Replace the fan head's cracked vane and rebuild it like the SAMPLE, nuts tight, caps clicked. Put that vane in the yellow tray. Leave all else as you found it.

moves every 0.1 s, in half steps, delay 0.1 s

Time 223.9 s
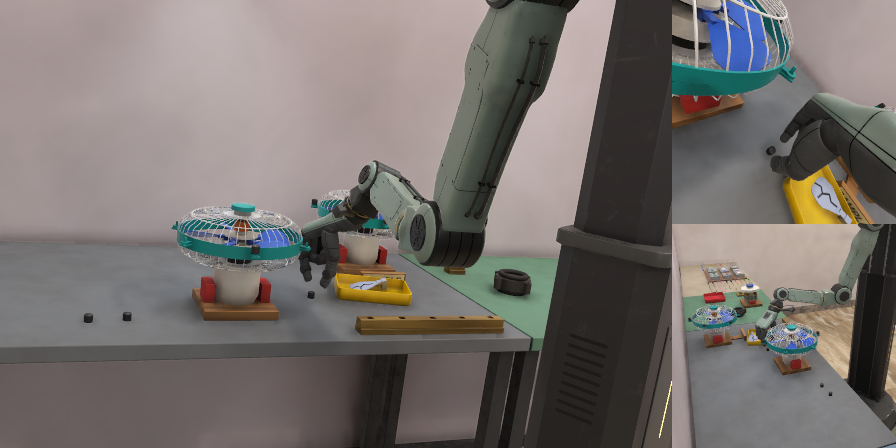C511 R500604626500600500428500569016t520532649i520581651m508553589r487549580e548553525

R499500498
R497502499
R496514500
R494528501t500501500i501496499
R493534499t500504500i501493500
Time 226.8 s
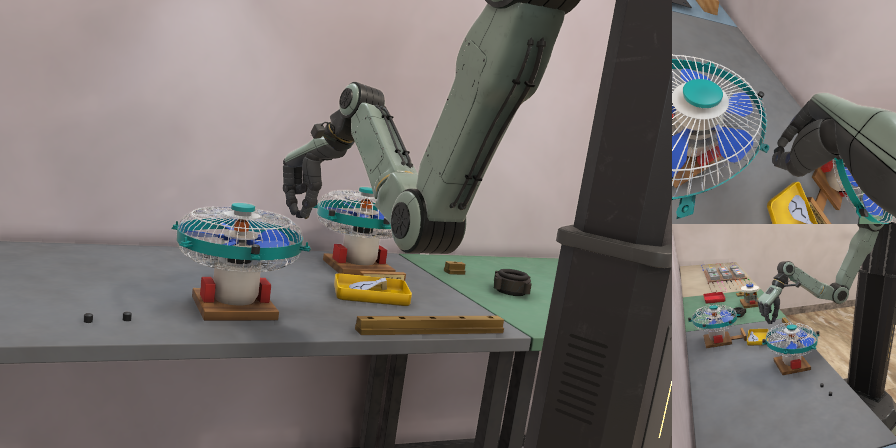C511 R486566619500600501431500572003t519539649i522569650m508553577r487550569e540550531

R495514498
hold
hold
hold
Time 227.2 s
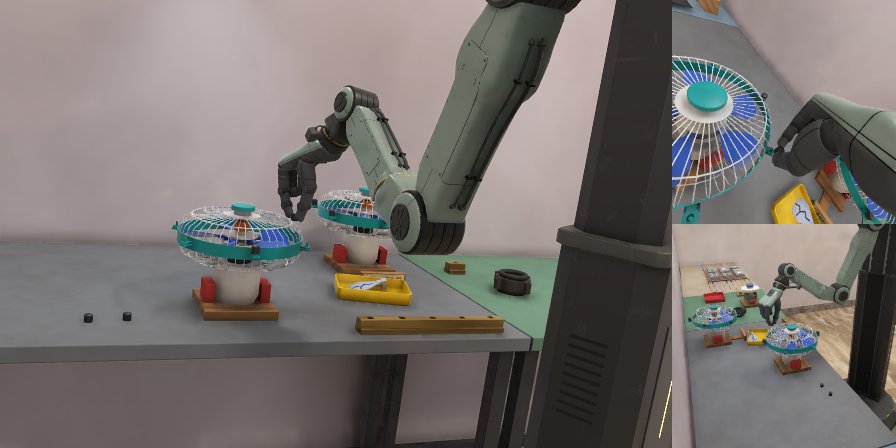C511 R484568619500600501431500572003t519539649i522569650m508553577r487550569e540550530

R492508497498500501500
R487516495
R488514499
R495510504
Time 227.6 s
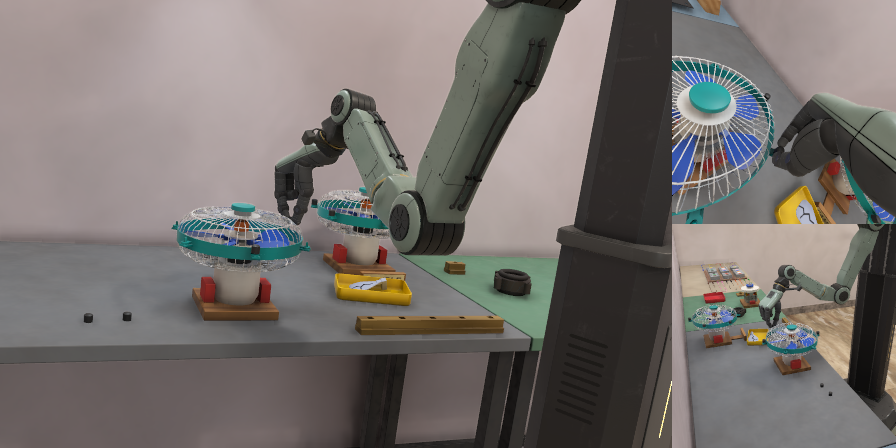C511 R482570618500600500431500572003t519539649i522569650m508553577r487550569e539550530

R500508504
R500508504
R501510502
R500510500
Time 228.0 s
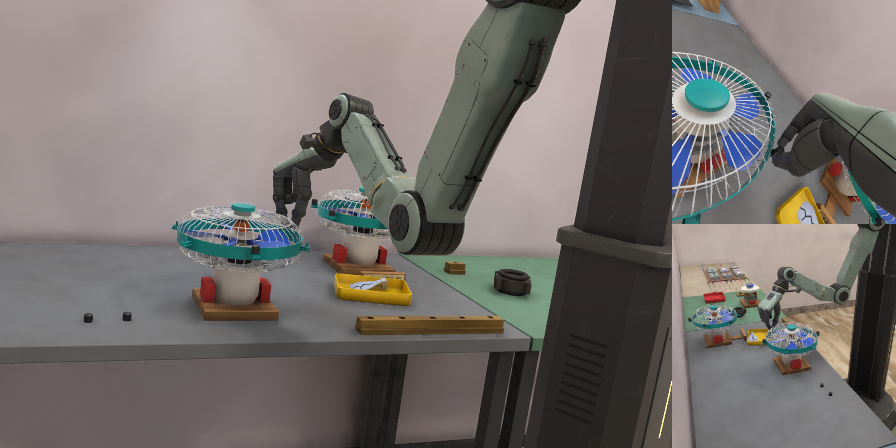C511 R482572619500600500431500572003t519539649i522569650m508553577r487550569e539550530

hold
R500502500
hold
hold
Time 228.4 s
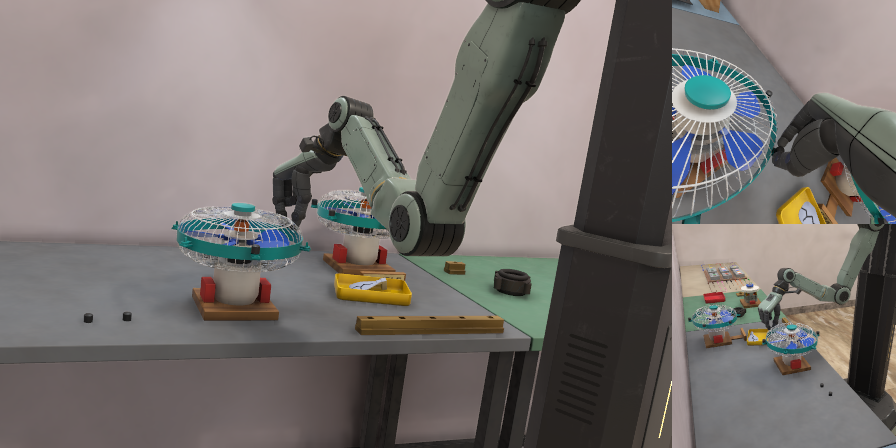C511 R482573619500600500431500572003t519539649i522569650m508553577r487550569e540550529

Ri501496499
Rt500502500i500499500
Rt500499500i500501500
hold
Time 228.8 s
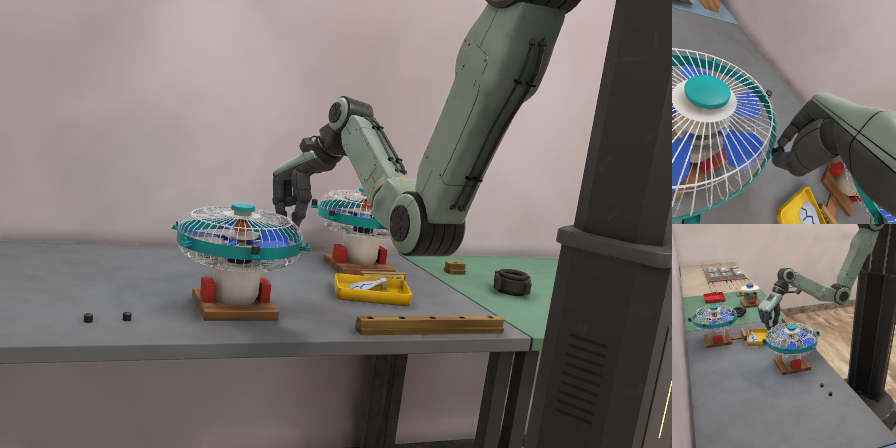C511 R482573619500600500431500572004t519539649i522570650m508553577r487550569e540550529

Rt500499500
Rt500499500i500501500
R500498500t500497500i499503500
R500496500t500493500i498510500m500500502r500499503
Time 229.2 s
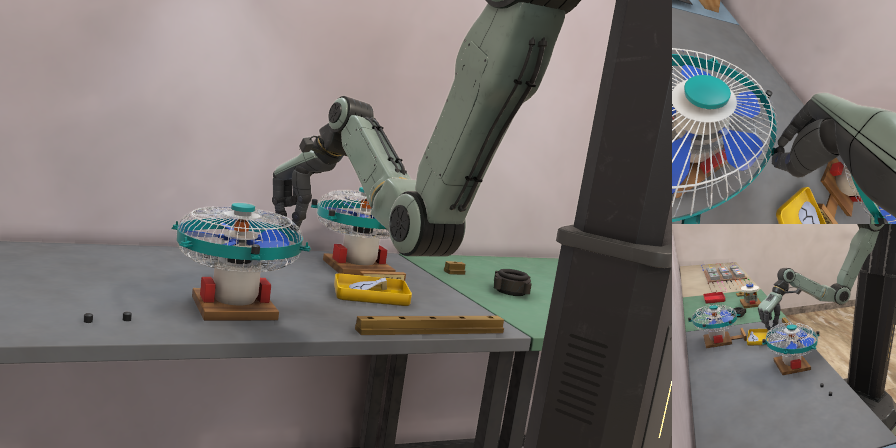C511 R482573619500600500431500572006t519537649i522571650m508553577r487550569e540550529

R502486499500502500500m500499506r500499506
R508478498500506500500t500497500i499507500m500499505r500499507
R530476497500516500500m500497506r500499506
R552482493500524500500t500502500i500499500m500498505r500499505
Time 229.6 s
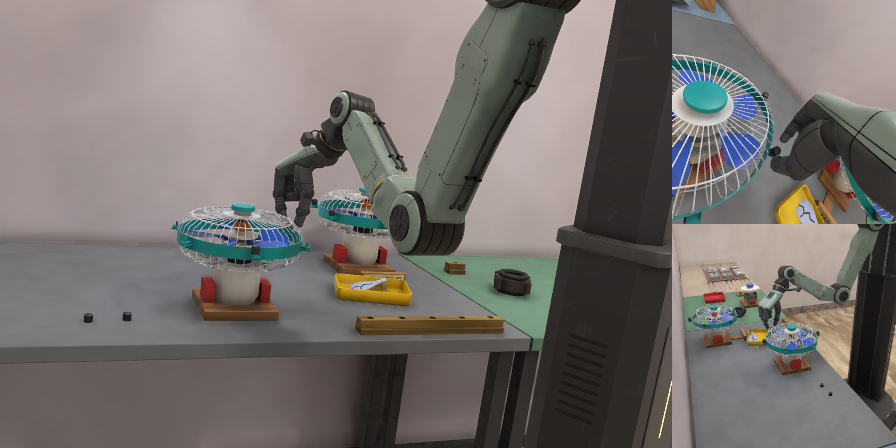C511 R484570619500600500434500575016t519531649i520580650m508552583r487549576e539550529

R565488491499532498500i500499500m500499504
R572494492499536498500
R570502493500536500500m500501502
R567506492500536500500
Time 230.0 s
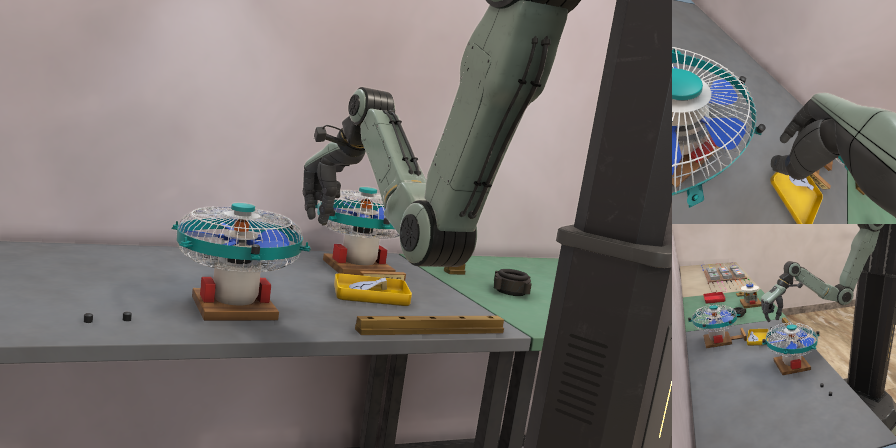C511 R498568617499600500454500589013t519533649i520580650m508550587r487548579e544553524

R565508493499538498500m499501502
R565510493499538498500m499501501
R564512494499538498500m500501501
R559512494499538498500m500501501
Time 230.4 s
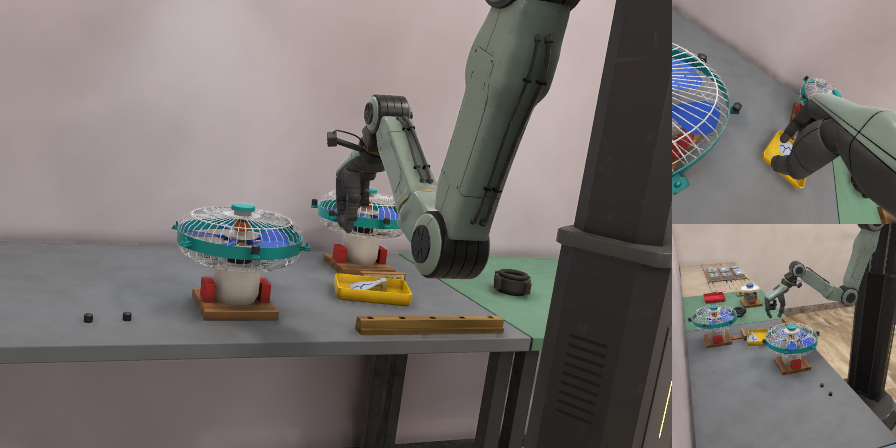C511 R513570616499600500481500598014t519533649i520580650m508551589r487548579e548555517

R557516495499536498500
R557516495499536498500
R556516493499538498500
R556518493501538497500
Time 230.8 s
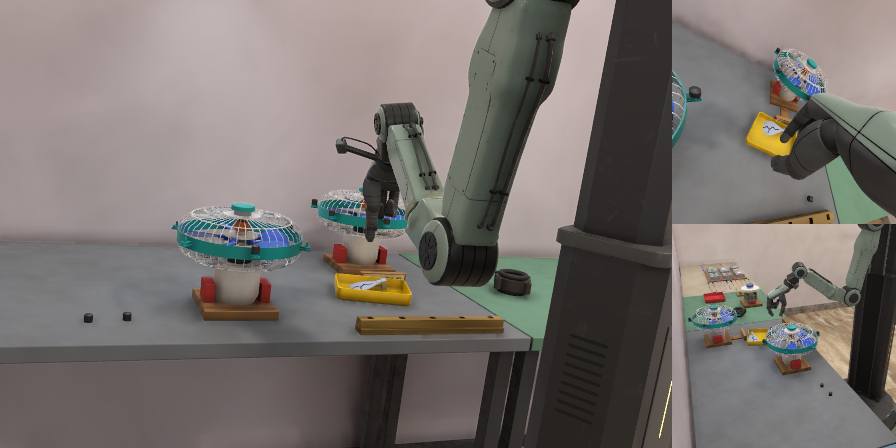C511 R526573614499600499510501599014t519533649i520580650m508552589r487548579e550556512

R557520495501536497500
R555522494500536500500
R555522494500538500500
R555524494499538498500
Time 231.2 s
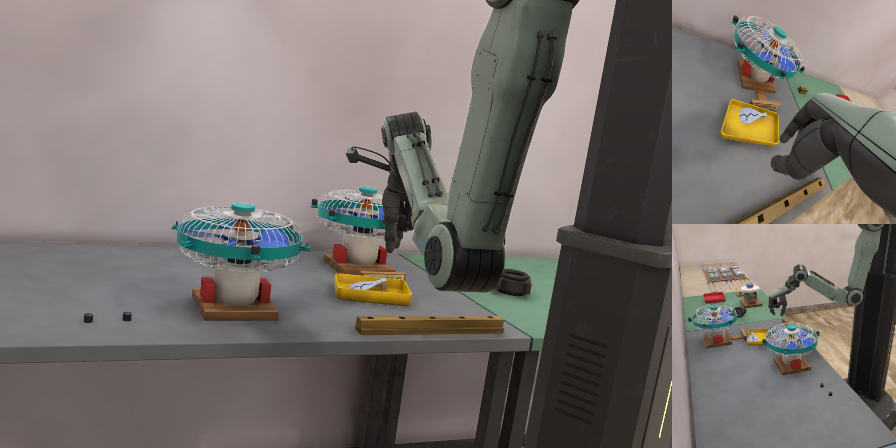C511 R537577613499600500534501594014t519533649i520580650m508552589r487548579e552557509

R553526495499536498500
R553526495499536498500
R555526494499538498500
R555530494501538497500
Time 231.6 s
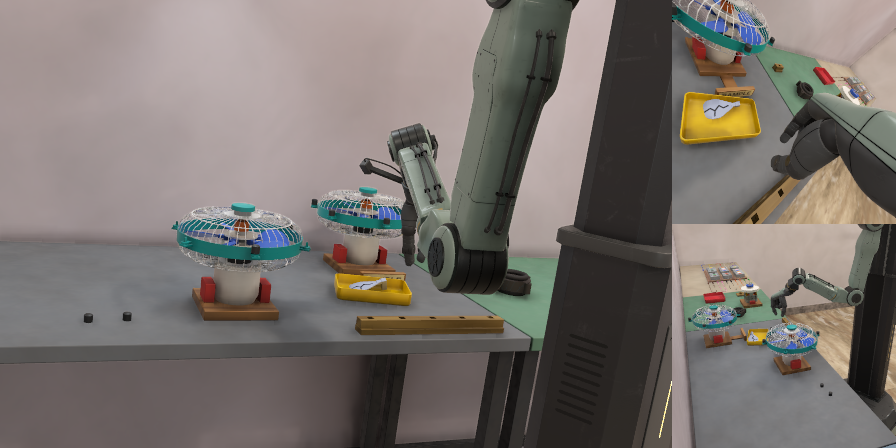C511 R549582612499600500560501580014t519533649i520580650m508552589r487548579e553557507

R557532495501536497500
R557534495499536498500
R557536495500538500500
R555538494500538500500
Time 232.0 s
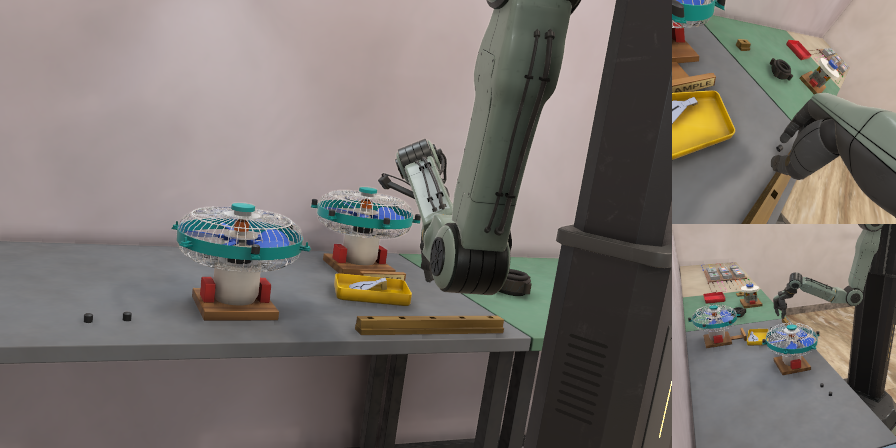C511 R564591610499600500582501557014t519533649i520580650m508552589r487548579e554557508

R556544493499536498500
R555546494499534498500
R540538496501526497500
R523528498501516497500
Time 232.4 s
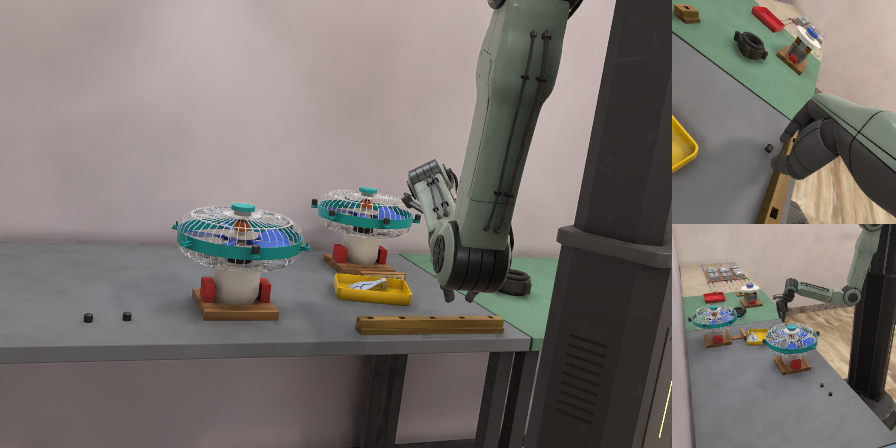C511 R576600609499600500595501533014t519533649i520580650m508552589r487548579e555557510

R508516498500508500500
R502504499
hold
hold
R499510503500502500500
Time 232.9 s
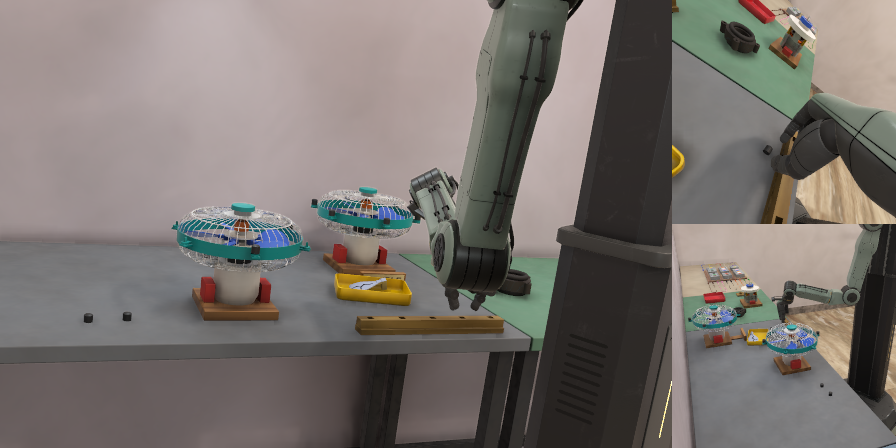C511 R578603609499600500596501527014t519533649i520580650m508552589r487548579e555557511

R499520507499506498500
R500524509499506498500
R500524509502506499500t500502500i500498500
R500522509502506499500t500505500i500495500
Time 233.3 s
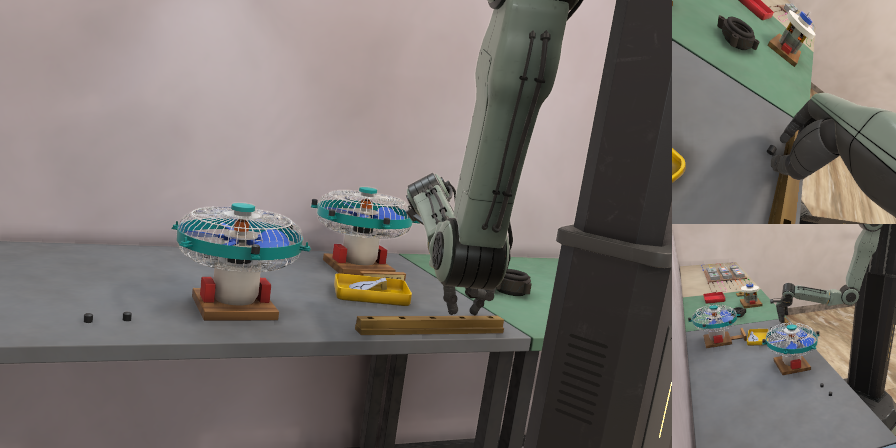C511 R578606610500600500597500525014t519533649i520580650m508552589r487548579e555557513

R499518507500506500500t500505500
R500510504t500505500i501495500
Rt500505500i501495500
Rt500505500i501495500
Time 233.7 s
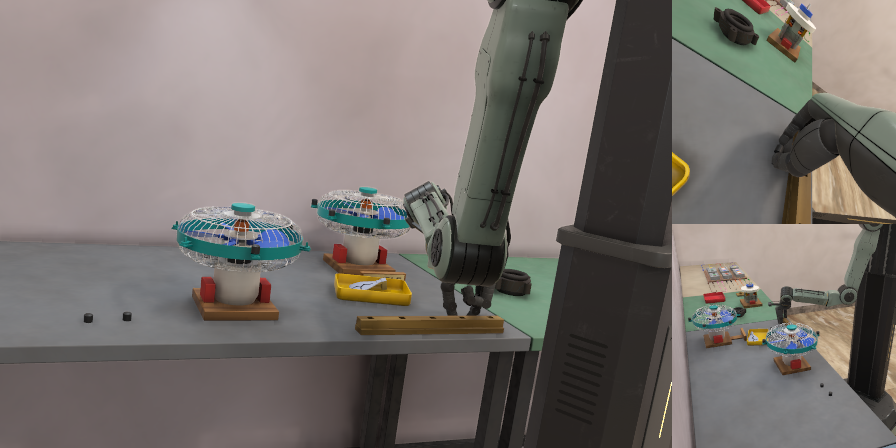C511 R578611611500600500598500521006t519538649i521575650m508552590r487548579e555556515

Rt500505500i500495500
Rt500501499i500498499
Rt501505498i501495498m500500498r500500498
Rt501506498i501494498m500500496r500500496
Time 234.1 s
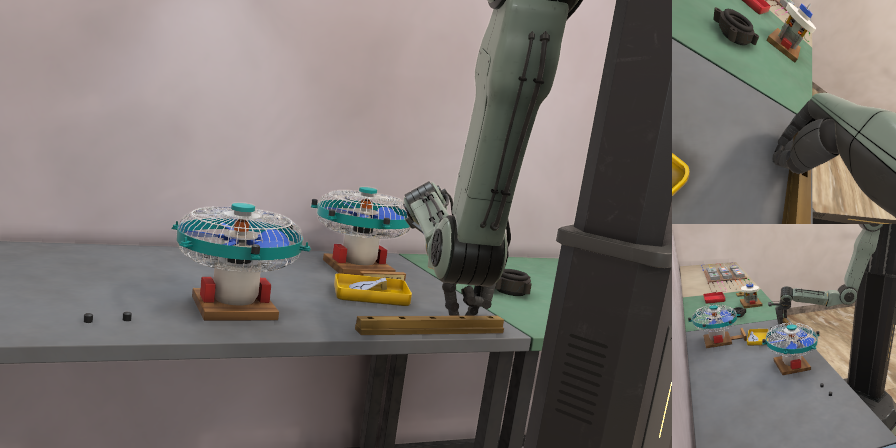C511 R578611611500600500598500521002t519541649i521571651m508552590r487548579e555556515

Rt501507498
R500498500m500500496r500500496
R498484501500498500500i501494498m500500496r500500497
R496470506500494500500m500500496r500500497
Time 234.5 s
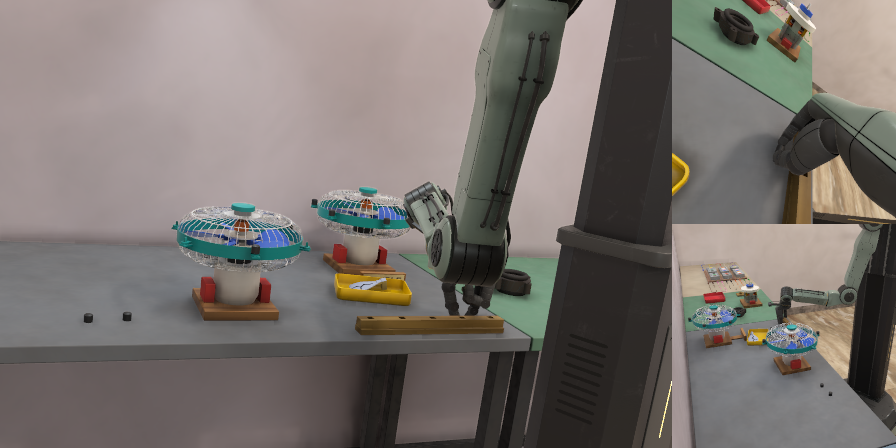C511 R578611611500600500598500521001t519542648i521571650m508552586r487548575e555556515

R490470520500488500500m500500496r500501497
R484478536500482500500
R477492549500476500500m500500497r500501498
R475508554500472500500m500501497r500501498
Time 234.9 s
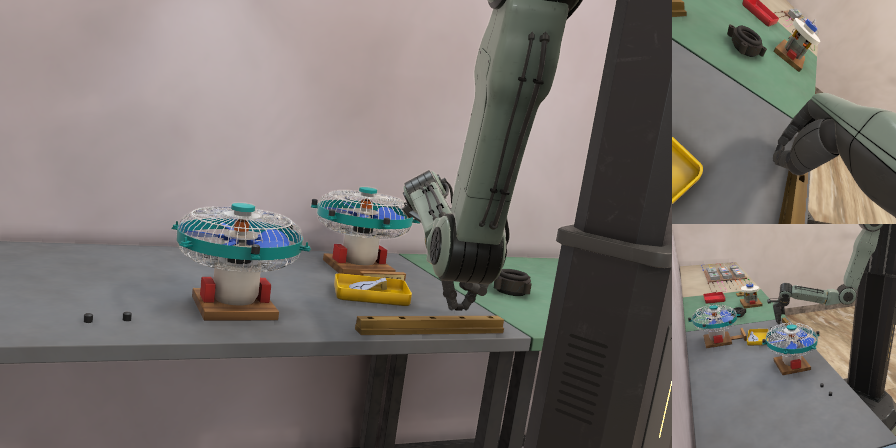C511 R576605615500600500596500527001t519542648i522571650m508553581r487549572e554556517

R483520539500478500500
R490526520503486501500
R496524506
R500518500500498500500
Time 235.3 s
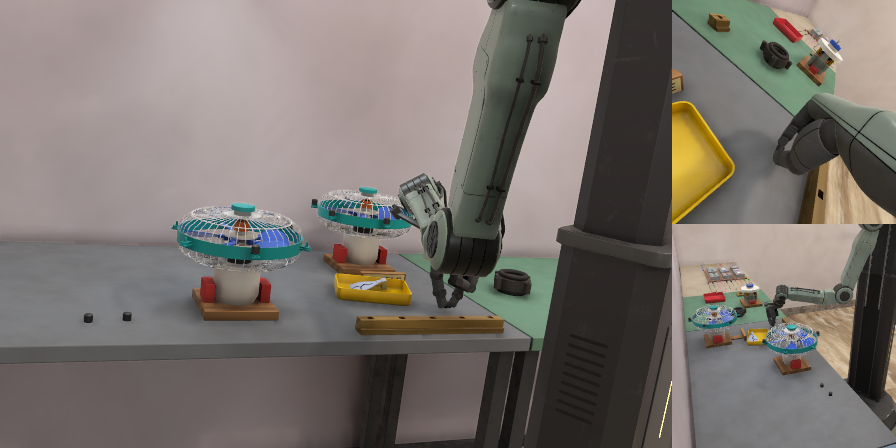C511 R572608625500600500590500544001t519542648i522571650m508554578r487550570e554554521

hold
R500502500
hold
hold
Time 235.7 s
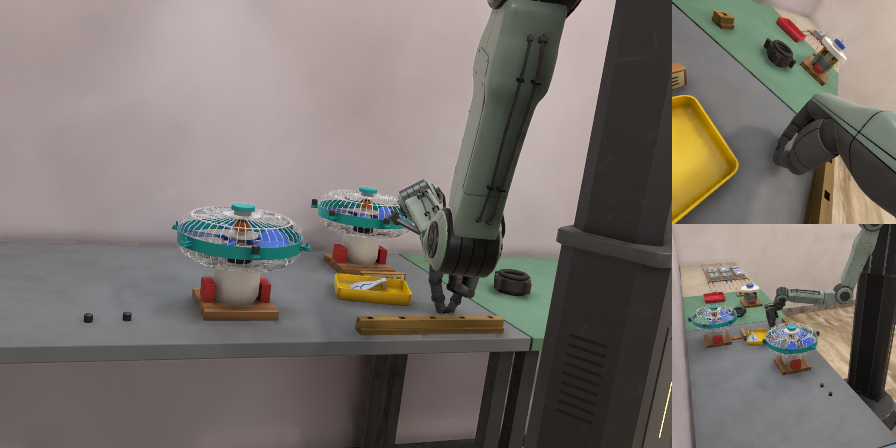C511 R572611625500600500589500545001t519542648i522571650m508554578r487550570e554554521

R500500500t501504499i501496499r500501500
Rt500501500i500499500r500501500
Rt500499500i500501500r500499500
Rr500499500
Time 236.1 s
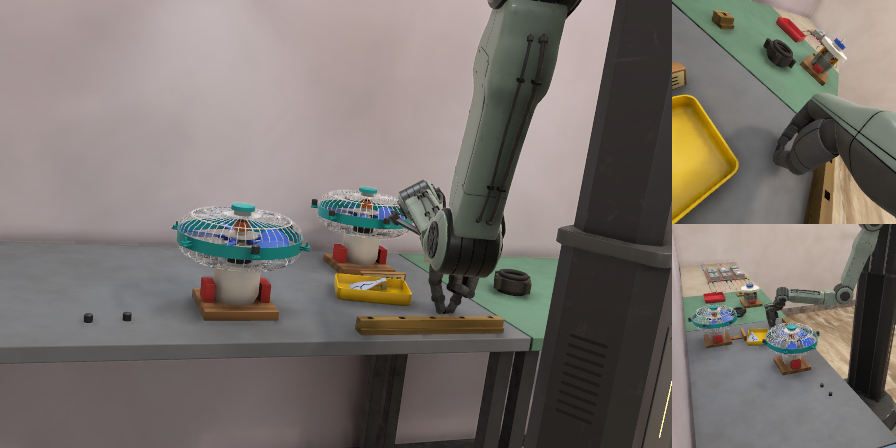C511 R572611625500600500589500545002t519541648i522571650m508554578r487551570e554554521

Rt500499500i500501500
R500498500t500499500
Rt500497500i499503500
R500496500t500493500i499507500m500500502r500499503
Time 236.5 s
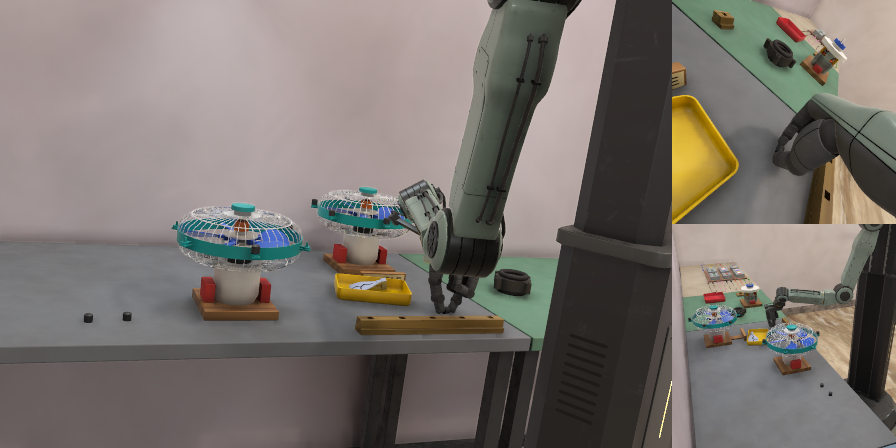C511 R572611625500600500589500545004t519540649i522572650m508554578r487550570e554554521

R499484498t501493500i499507500r500499506
R500470496i499506500m500497506r500499507
R499466489m500498506r500500506
R500468487t500499500m500500504r500500504
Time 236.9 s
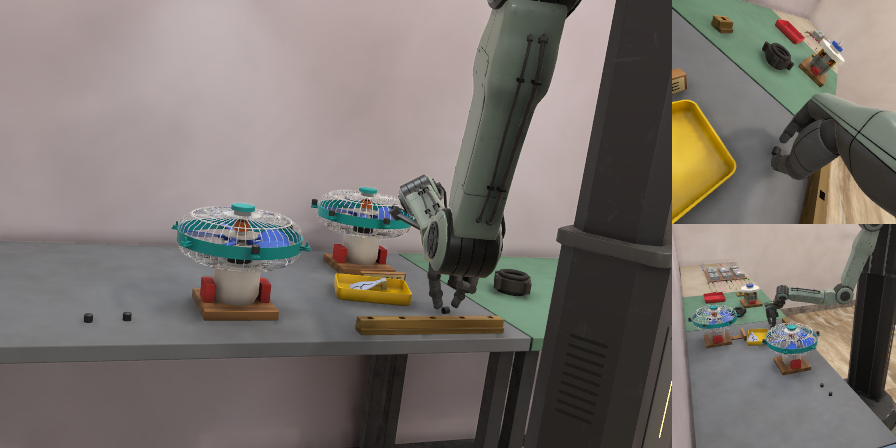C511 R572607624500600500589500545014t520533649i521579650m508553581r487549575e554555521

R500482491m500500503r500500503
R501494497m500500503
R500500500500500500500m500500503
Rm500500503
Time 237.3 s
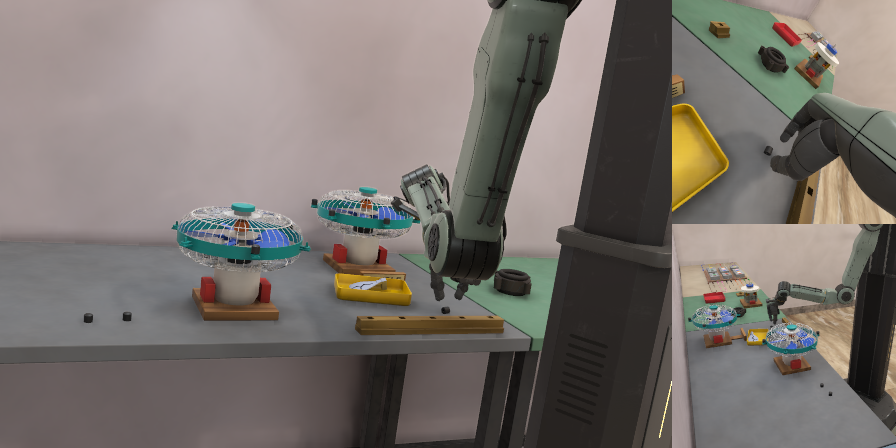C511 R572603622500600500589500545015t520532649i520581650m508552585r487549579e554555519

Rm500501502
Rm500501502
R500500500502494504500t500502500i500497500
R503498501503482510500t500505499i500494499m500500498r500500498
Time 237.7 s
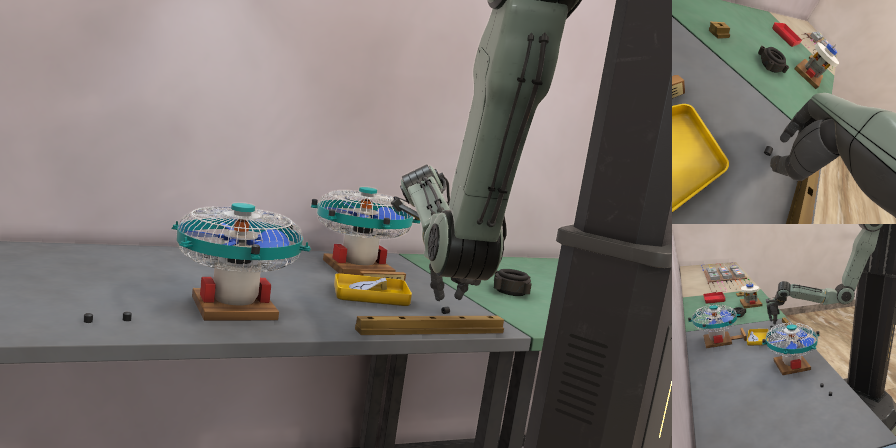C511 R571603622500600500589500546015t520532649i520581650m508552589r487549580e554555519

R505498502504474513500t500501500i500498500m499500500r500499500
R507498501506470517500m500500501
R505498502505468520500r500500501
R505500502505468520500
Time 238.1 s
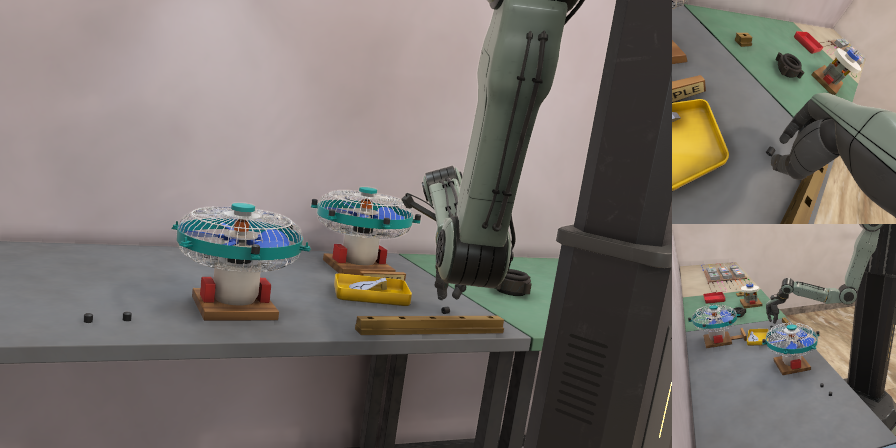C511 R572602623488599502577508563012t520534648i521579650m508552589r487548579e556556515

R505502502507468519500
R506502504507468519500
R506502504506468517500
R505502502504470518500
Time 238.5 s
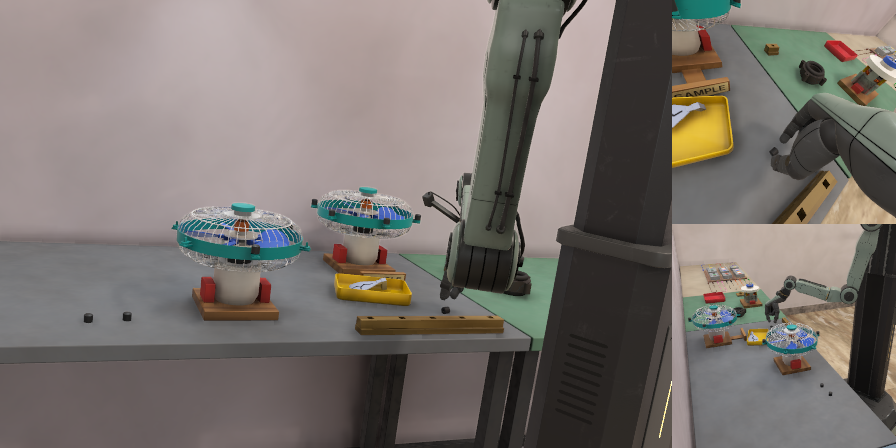C511 R573603624474596501557514581013t520533649i520579650m508552590r487548580e559557512

R504502503505470520500
R504504505507468519500
R504504505506468517500
R506504504504468518500
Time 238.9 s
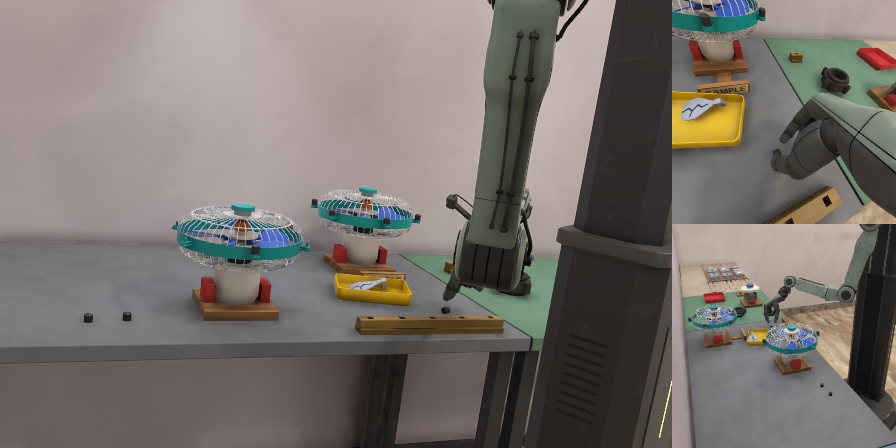C511 R573603624461592497534517592013t520533649i520579650m508552590r487548580e563556514

R504502505505468520500
R504502505505468520500
R504502505504468518500
R504504503504468518500
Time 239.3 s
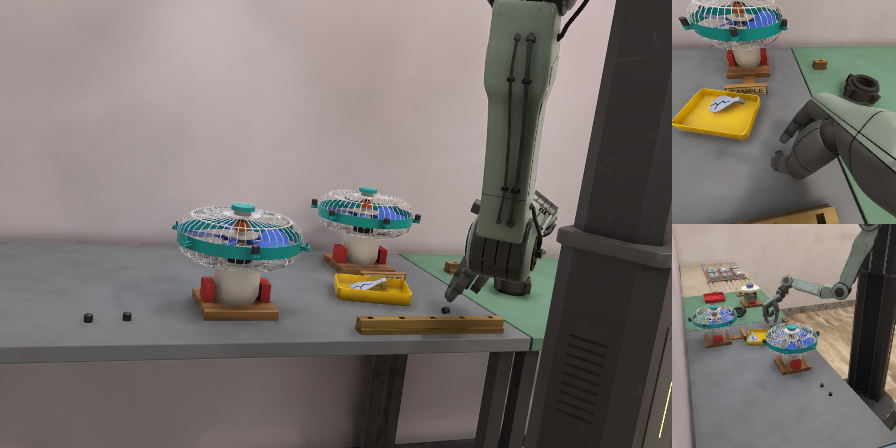C511 R573604625450586489507517598013t520533649i520579650m508552590r487548580e568554521

R504504505507468519500
R503504505507468519500
R503504505504468518500
R503506505503470516500
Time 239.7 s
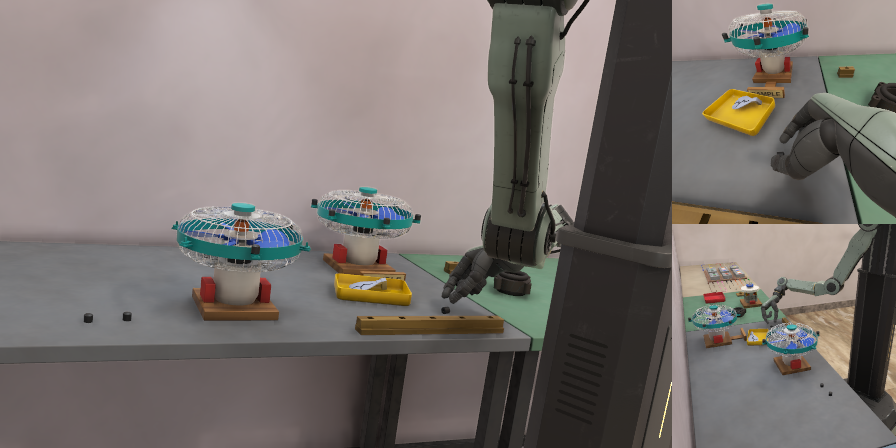C511 R573604625442579479480511597013t520533649i520579650m508552590r487548580e576549531

R503504505503472516500
R502504504504476513500
R501502502503482510500
R499502498500490504500
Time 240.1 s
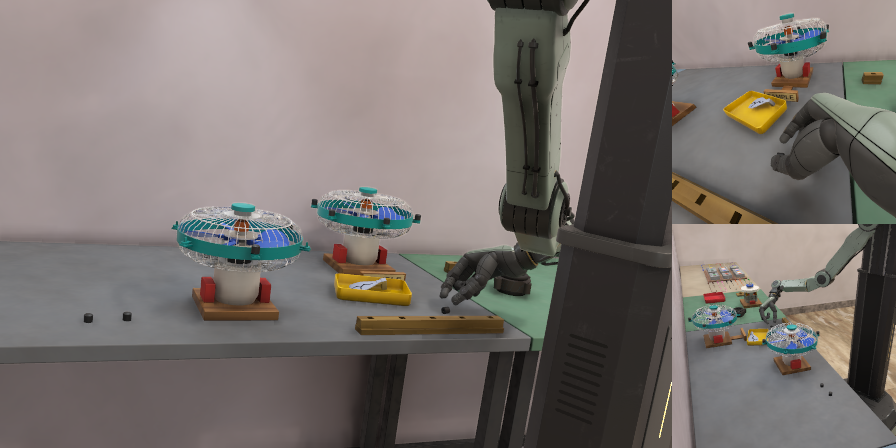C511 R574605626438572469460505592013t520533649i520579650m508552590r487548580e585540544

hold
hold
R499508498
R499518498
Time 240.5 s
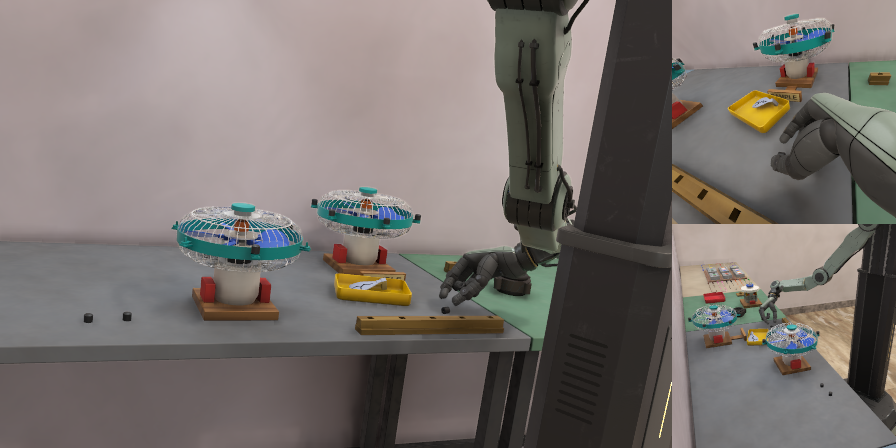C511 R574605626438572468458505590013t520533649i520579650m508552590r487548580e587537547

R499520498502502499500
R499520498t500502500i500498500
R499518498t500505500i501495500
R497516499i501494500
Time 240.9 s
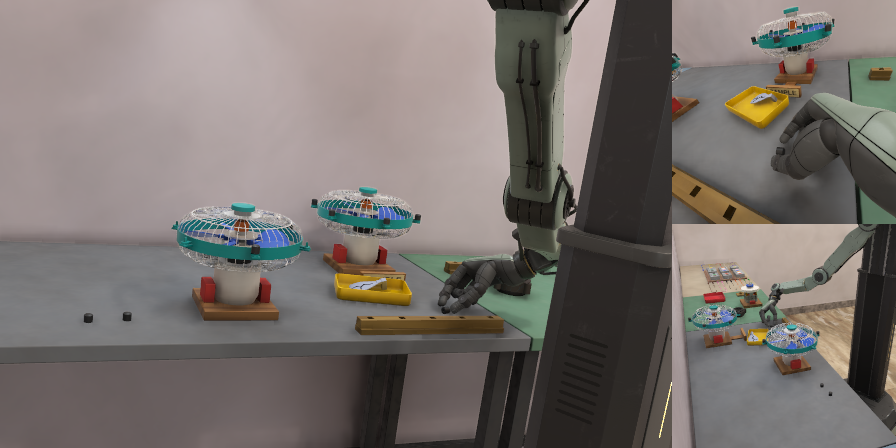C511 R574610625438572468458504591012t520534649i521578650m508552590r487548580e587537548

Rt500504500i501494500
Rt500504500i500495500
R500502500t500504500i500495500
Rt499504500i500494500
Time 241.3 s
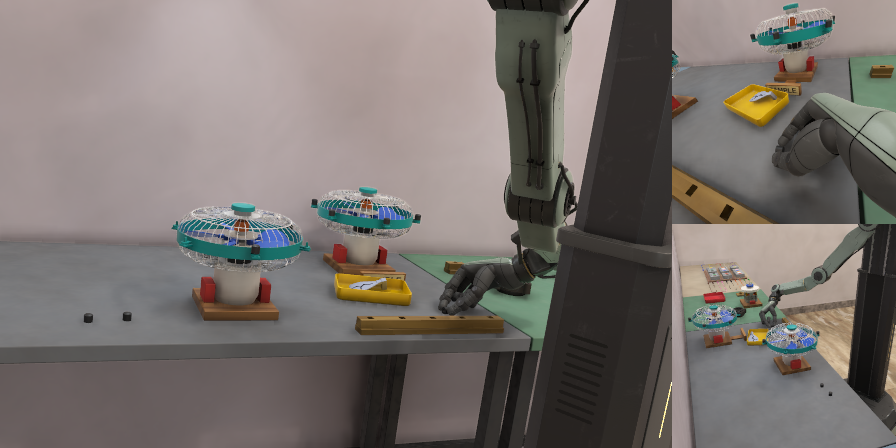C511 R573611625438572469458504591004t520539649i522572650m508552590r487548580e587536549

Rt499500500i500497500
Rt500504499i501495498m500500499r500500499
Rt500507498i501494497m500499496r500500496
hold
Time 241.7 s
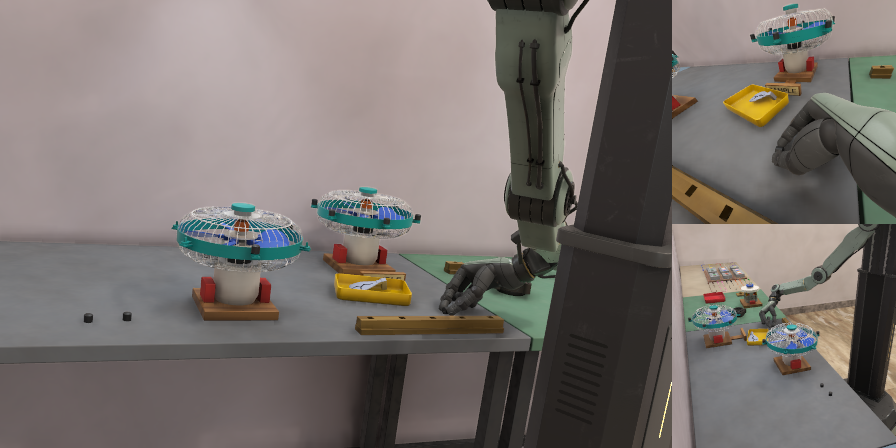C511 R573611626438572469458504591002t520540649i521569651m508552590r487548579e587536549

R499498498t500508498i501494498m500500496r500500496
R499482498501500497500i501494499m500500496r500500497
R497464499504500494500t501506498i501496499m500500496r500500497
R489464496506500490500t501505499m500500497r500501497
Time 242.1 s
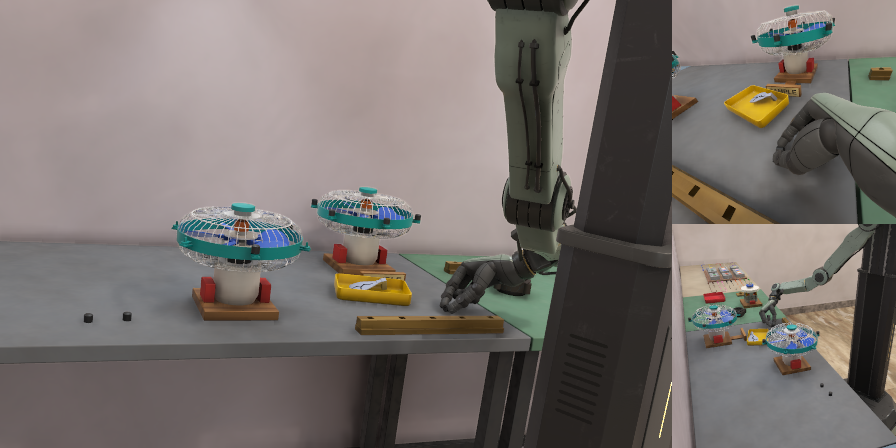C511 R574609625440573469459504591000t519541649i522568650m508552584r487548574e586537547

R482470491508500485500i500495499m500501498
R480474490507500483500t501506499i500494499m500501498r500501499
R475478490509500482500t502507498i501493498r500501499
R467484487512500479500t501508498i501492498m500501498
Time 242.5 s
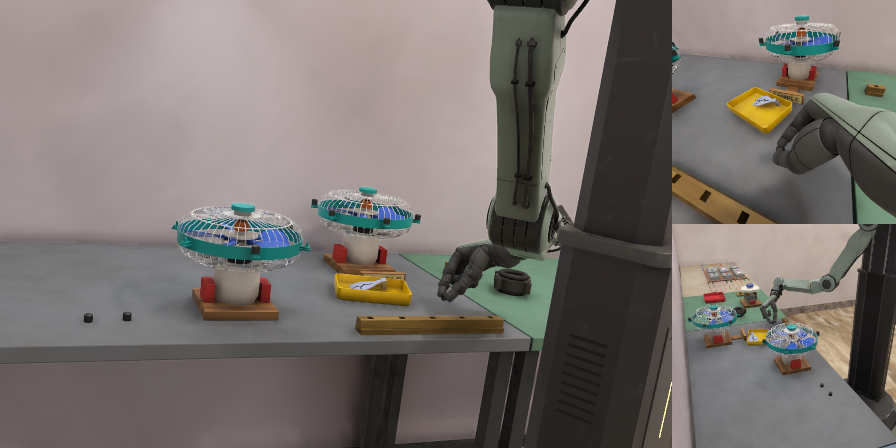C511 R570602624449582474459503591000t519541649i521569651m508553581r487550572e579545537

R460486481513500476500r500501498
R455488480514498473500t501508498m500500498
R452494479517498470500
R452498479517500470500
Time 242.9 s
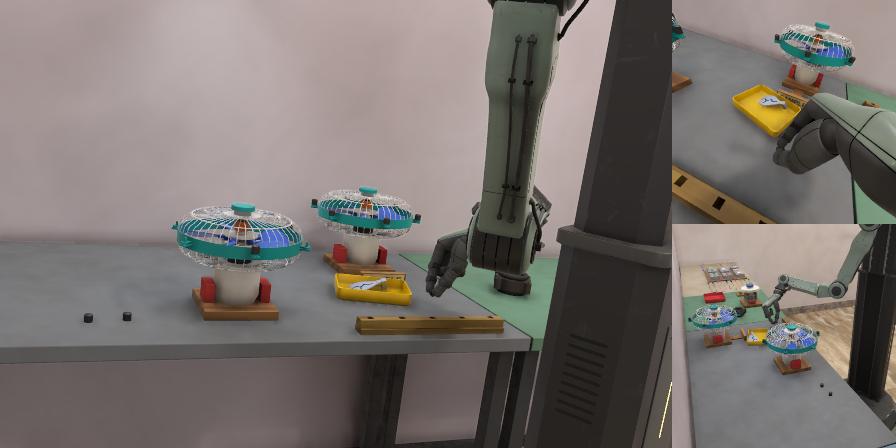C511 R563600621464591482460502591000t519542649i522568651m508554579r487551570e569552525

R452500479517500470500
R454502478518500467500
R454504478518500467500t502507498i501494498
R452506479517500470500t502506498
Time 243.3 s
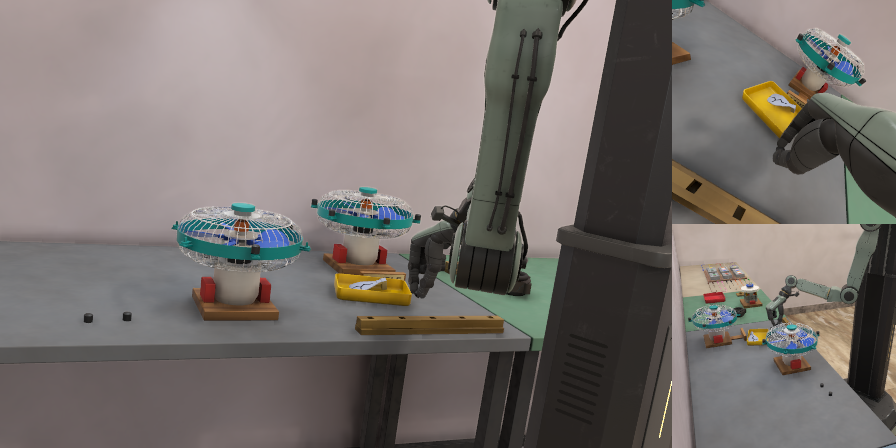C511 R553601616491600496460500592000t519542649i522568651m508553578r487551570e560557511

R453508480517500470500t502505499i501495499m500500501r500500501
R455508480516500468500t501505499m500500502r500499502
R454510478516498468500m500500503
R451512477518498467500r500499502
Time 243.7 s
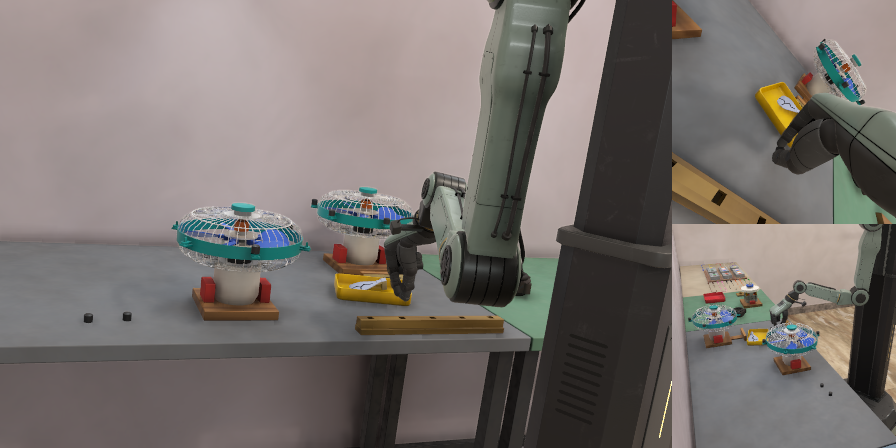C511 R543602612516598508460499592000t520541649i522568651m508553580r487550571e556558498

R451514477518500469500
R449520478518500469500
R452524479516500468500
R461522483514500473500
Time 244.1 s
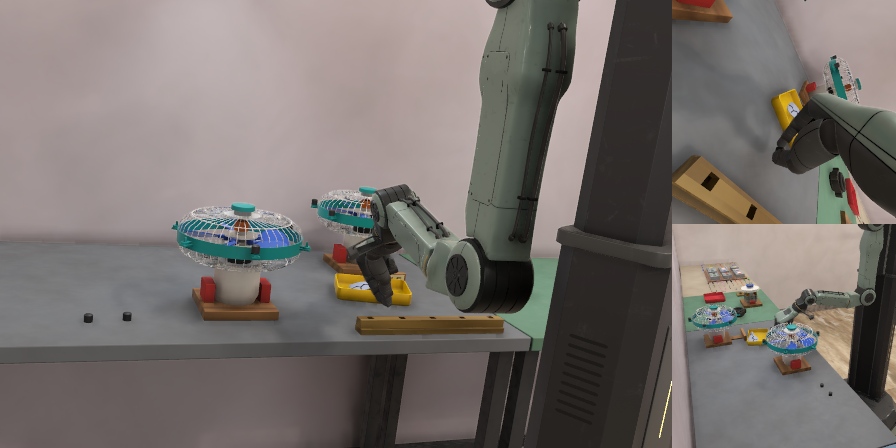C511 R533605608539589521459496591000t520541649i522568651m508553581r487549572e557559490

R474522488511498481500t501507498i501494497
R488516494506498490500i501493497m500500499r500501499
R497506499t501508498m500500498r500501498
R500500500t501507498i501494498
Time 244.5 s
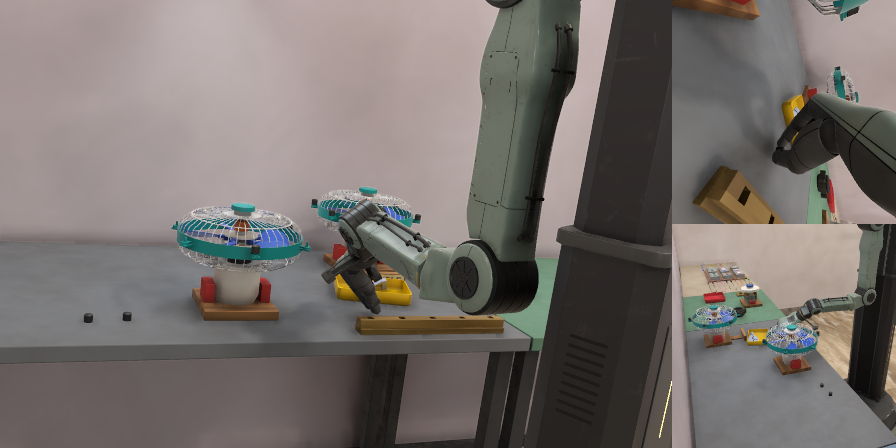C511 R529609606550582528458495591000t520542649i522568650m508553581r487550572e558559489

Rt500505499i500496499
Rm500500501r500500501
R500504500r500499502
R500508500t501505499m500500502
R500510500
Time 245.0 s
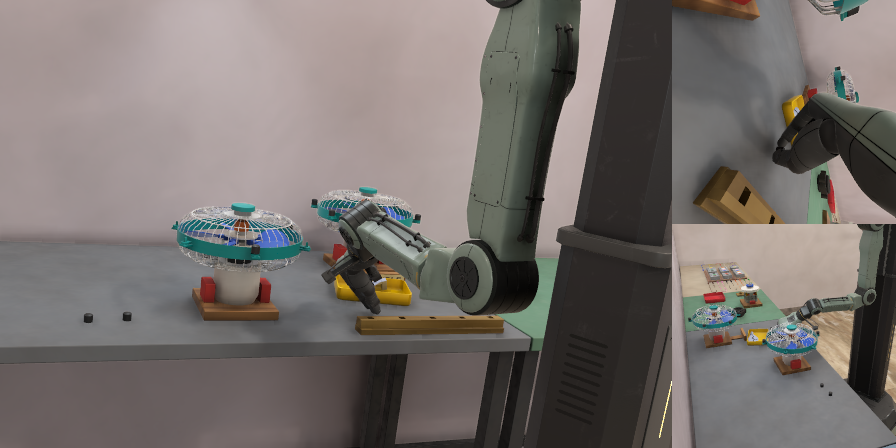C511 R529609606549582527458495591000t520542649i521569651m508553580r487550571e558559489

R500510500
hold
R500502500
hold
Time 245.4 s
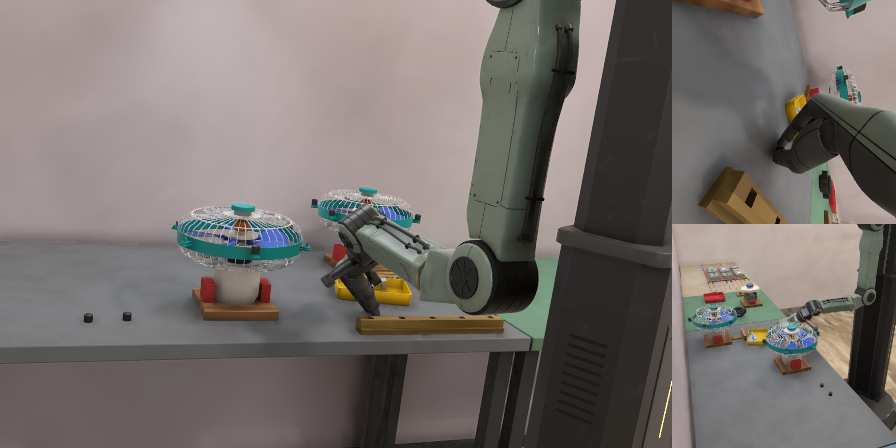C511 R529611606549582527458495591000t520542649i521569651m508553582r487549572e558558489

hold
Rt501503499i501497499
Rt500501500i500499500
Rt500499500i500501500
hold
